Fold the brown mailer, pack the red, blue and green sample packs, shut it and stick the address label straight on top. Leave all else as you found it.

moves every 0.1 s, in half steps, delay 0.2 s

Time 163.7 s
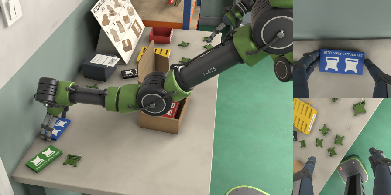C538 R583688598470595505587525542126t500425645i512574647m488574647e639685533 L414717488475597507531501595109t500564646i512437647m488438645e506653449

Lt500494501i500505501m500507502
Lt500490501i500507501m500510502
Li500507501m500511502
Lt500492501i500507501m500513502
Lt500492501i500508501
hold
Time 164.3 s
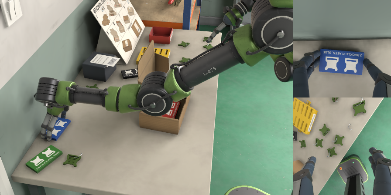C538 R583688599470595505587525542126t500425645i512574647m488574647e639685533 L414717488475597507531501595105t500561646i512439647m488438646e506653449

Lm500512502
hold
L503496500
L503472500
L503442500
L502416499
L503408498t500491501i500502500m500512501
L503406498
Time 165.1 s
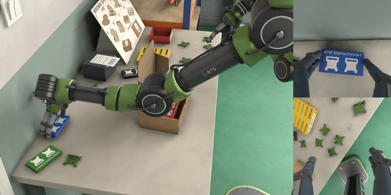C538 R583688599470595505587525541126t500425645i512574647m488574647e639685533 L414712489475597508531500595103t500561646i512443647m488439646e507653449

L512416496
L551452481503498498500
L596492465505496494500
L631518451507494492500
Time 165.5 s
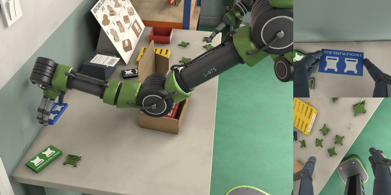C538 R583688599470595505587525541126t500425645i512574647m488574647e639685533 L415697488475597508531500595102t500560646i512443647m488439646e507654449

L643524447508494491500
L647526446508494491500
L647524446507494490500
L646522447507494490500
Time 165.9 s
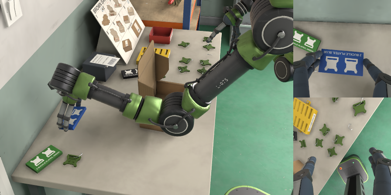C538 R583688598470595505587525542126t500425645i512574647m488574647e639685533 L435699481479597512528495596102t500560646i512443647m488439646e521668444

L646516447509494488500
L650512449509494488500
L651506451510494490500
L652500455508494491500
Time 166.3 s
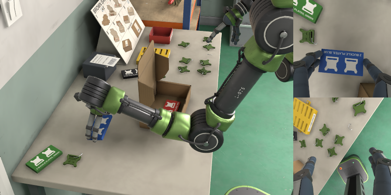C538 R583688599470595505587525542126t500425645i512574647m488574647e639685533 L459703472483597515524489596102t500560646i512443647m488439646e542679438

L651494461507494492500
L651484468506496491500
L651474481504496492500
L647462501502498496500
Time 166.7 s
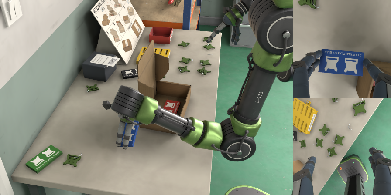C538 R583688598470595505587525542126t500425645i512574647m488574647e639685533 L484702465487597520520483597102t500560646i512443647m488439646e564685434

L637452529499500498500
L620448565495502504500
L598450596490506507500
L575464621488508511500
